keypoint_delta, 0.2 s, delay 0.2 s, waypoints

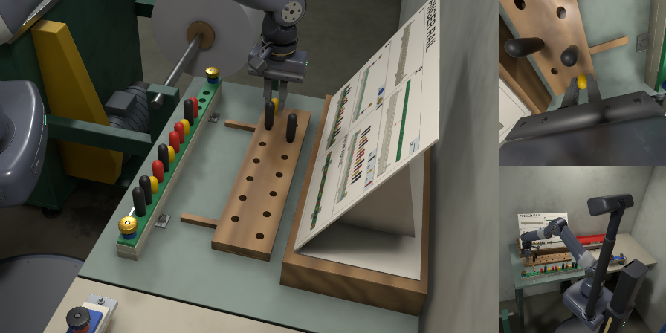R 81 696 963, 0 100 -1, -97 1 24, 17. Base. Camera 745, 3 67 74, 100 -4 0

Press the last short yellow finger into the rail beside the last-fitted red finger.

R499486500492500502510500498 B500500500
